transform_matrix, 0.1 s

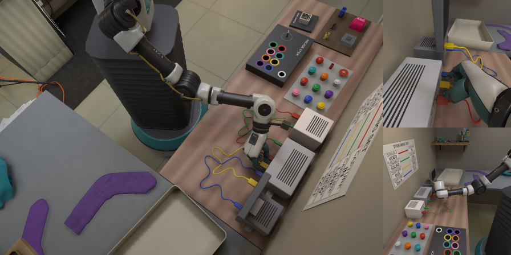R 553 -525 48, 41 -37 -84, -67 -75 0, 11, tips 11 30 122, 15 68 126, 7 45 62, -10 43 56, -22 42 51. Base. Camera 396 -821 1012, -12 40 -91, 99 10 -9
matrix: 0.624 -0.667 0.408 0.553 -0.557 -0.745 -0.367 -0.525 0.548 0.002 -0.836 0.048; gripper: 0.011; thumb: 0.011 0.030 0.122; index: 0.015 0.068 0.126; middle: 0.007 0.045 0.062; ring: -0.010 0.043 0.056; little: -0.022 0.042 0.051
base: 0.000 0.000 0.000

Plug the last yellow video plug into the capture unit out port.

matrix: 0.624 -0.667 0.408 0.549 -0.557 -0.745 -0.367 -0.523 0.549 0.002 -0.836 0.056; thumb: 0.011 0.031 0.122; index: 0.015 0.067 0.125; ring: -0.010 0.042 0.056; little: -0.021 0.041 0.051
